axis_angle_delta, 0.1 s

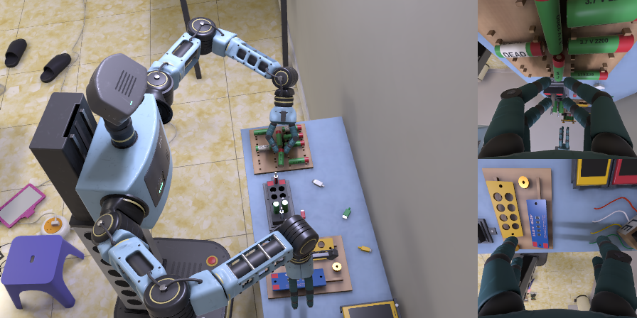R 502 -247 154, 0 0 -100, 19 -98 0, 112, tips 19 -66 131, 19 66 131, -19 66 131, -19 -66 131. L 426 231 65, -3 -65 -76, 100 4 -8, 17, tips 19 16 131, 19 -17 131, -19 -16 131, -19 16 131. Base. Camera 531 -814 1411, -14 59 -80, 99 11 -9

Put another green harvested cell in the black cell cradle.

right position: 0.0 0.0 0.0; thumb: 0.0 0.0 0.0; index: 0.0 0.0 0.0; middle: 0.0 0.0 0.0; ring: 0.0 0.0 0.0
left position: -0.1 0.0 -2.2; rotation: 0.71 -0.70 0.00 0.7; gripper: 1.7; thumb: 0.0 0.0 0.0; index: 0.0 0.0 0.0; middle: 0.0 0.0 0.0; ring: 0.0 0.0 0.0
base: 0.0 0.0 0.0
